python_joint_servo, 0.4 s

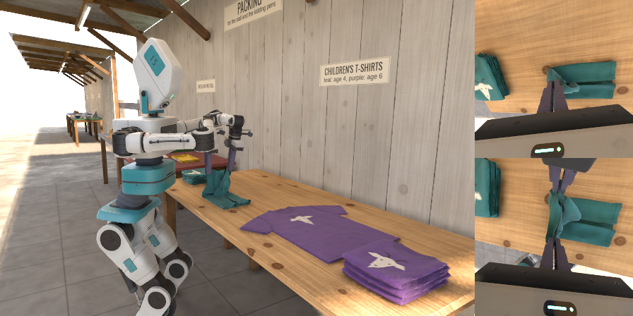R joints 91 -5 -80 98 -86 88 65, 286 150 148, -7 19 -98, 63 -75 -19, 4. L joints 106 49 -98 110 -73 100 100, 382 239 147, -18 10 -98, 61 -77 -19, 4. Torso joints 297. Base. Camera 692 -1427 506, -16 97 -18, 99 16 0
right.servo_j([1.592, -0.095, -1.399, 1.717, -1.509, 1.530, 1.130])
right.gripper.move(0.004)
left.servo_j([1.843, 0.858, -1.714, 1.917, -1.280, 1.747, 1.740])
left.gripper.move(0.004)
torso.move(0.297)
base.move(0.000, 0.000, 0.000)

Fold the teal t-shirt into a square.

right.servo_j([1.526, 0.049, -1.376, 1.769, -1.493, 1.492, 1.034])
right.gripper.move(0.003)
left.servo_j([1.816, 0.685, -1.735, 1.763, -1.272, 1.788, 1.756])
left.gripper.move(0.002)
